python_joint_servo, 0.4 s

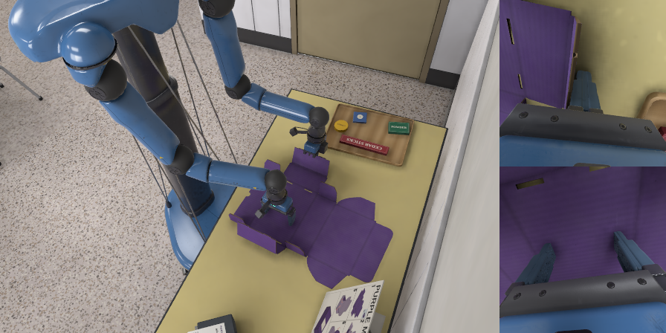R joints -30 14 71 0 -85 -70, 454 4 775, 0 0 -100, -98 -18 0, 94. L joints 16 -3 90 12 -89 -6, 407 264 774, 4 -20 -98, -18 96 -21, 0. Torso joints 742. Base. Camera 1016 -550 2189, -45 37 -81, 74 67 -11
right.servo_j([-0.528, 0.245, 1.231, 0.000, -1.480, -1.222])
right.gripper.move(0.094)
left.servo_j([0.286, -0.051, 1.577, 0.209, -1.546, -0.110])
left.gripper.move(0.000)
torso.move(0.742)
base.move(0.000, 0.000, 0.000)

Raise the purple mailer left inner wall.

right.servo_j([-0.527, 0.252, 1.178, 0.003, -1.431, -1.224])
left.servo_j([0.163, -0.052, 1.591, 0.102, -1.533, 0.015])
torso.move(0.741)
